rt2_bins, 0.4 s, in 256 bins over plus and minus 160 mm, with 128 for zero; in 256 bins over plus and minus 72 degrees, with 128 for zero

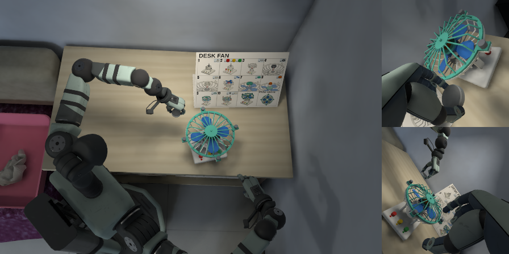R 456 -332 309, 13 36 -92, 34 86 38, 35, tips 13 6 105, 13 72 106, 6 37 62, -8 34 55. L 510 78 206, 1 1 -100, -59 81 0, 22, tips 13 -15 104, 12 -61 105, 5 -38 53, -8 -35 48. Base. Camera 80 -349 1580, 29 23 -93, 72 -70 5

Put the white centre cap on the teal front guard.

0 128 128 128 128 128 128 142 128 128 128 128 128 128 128 128 128 128 128 128 153 55 160 128 127 112 235 128 128 128 128 128 128 128 128 128 128 128 128 128 128 128
